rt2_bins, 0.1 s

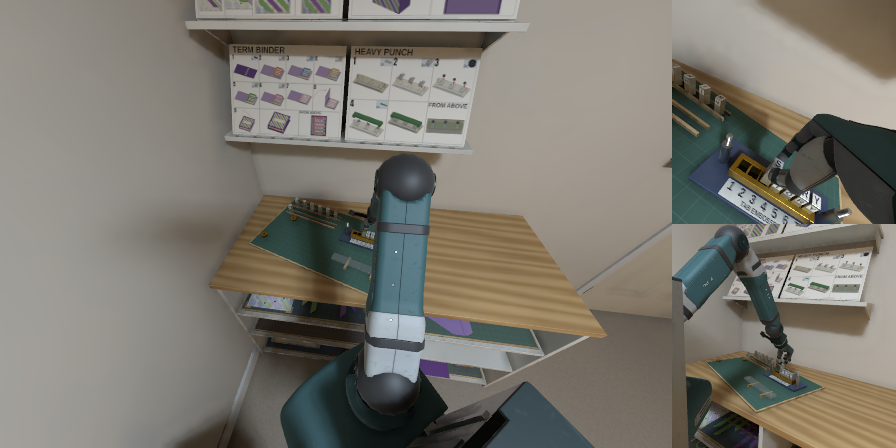R 550 -323 93, 20 13 -97, 60 -80 1, 4, tips 15 34 124, 16 60 125, 6 45 62. Base. Head -30 44. Camera 12 132 770, 63 -36 -69, -50 -87 0

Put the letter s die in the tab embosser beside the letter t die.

0 129 128 124 128 128 128 255 128 128 128 128 128 128 128 128 128 128 128 128 128 128
